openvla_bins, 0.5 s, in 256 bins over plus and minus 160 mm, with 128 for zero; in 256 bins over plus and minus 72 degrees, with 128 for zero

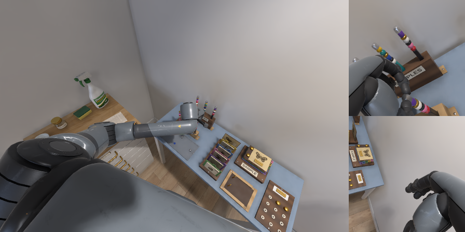R 708 230 74, 1 80 60, 13 -59 80, 96, tips 17 -13 122, 29 106 123, 6 107 125, -18 107 121. L 134 34 730, 0 60 80, -56 66 -50, 1, tips 17 -33 107, 25 -57 108, 6 -44 71, -13 -41 63. Base. Head 22 53. Camera 1559, 0 -60 -80

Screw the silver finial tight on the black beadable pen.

128 128 128 128 128 128 255 128 128 128 128 128 128 128 128 128 128 128 128 127 130 127 129 132 134 0 128 128 128 128 128 128 128 128 124 128 127 124 128 128 128 128 128
